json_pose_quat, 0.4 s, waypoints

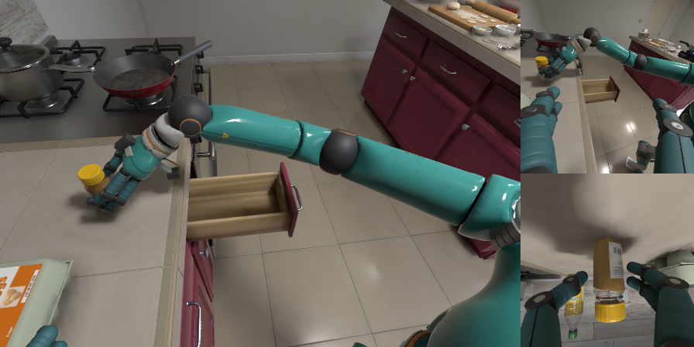R 742 86 966, 51 63 -58, -78 63 0, 55, tips 0 -37 146, 12 35 147, -12 35 147. L 416 210 1092, 36 -87 -34, -90 -42 14, 126, tips 0 75 145, 12 -74 147, -12 -74 147. Camera 317 156 1358, 39 -55 -74, -80 -60 3
{"right": {"position": [0.742, 0.086, 0.966], "rotation": [0.413, -0.383, 0.803, 0.197], "gripper": 0.055, "thumb": [0.000, -0.037, 0.146], "index": [0.012, 0.035, 0.147], "middle": [-0.012, 0.035, 0.147]}, "left": {"position": [0.416, 0.210, 1.092], "rotation": [0.354, 0.711, -0.406, 0.452], "gripper": 0.126, "thumb": [0.000, 0.075, 0.145], "index": [0.012, -0.074, 0.147], "middle": [-0.012, -0.074, 0.147]}}

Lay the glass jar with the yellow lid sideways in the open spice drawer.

{"right": {"position": [0.742, 0.086, 0.967], "rotation": [0.413, -0.382, 0.803, 0.196], "gripper": 0.046, "thumb": [0.000, -0.032, 0.146], "index": [0.012, 0.030, 0.147], "middle": [-0.012, 0.030, 0.147]}}
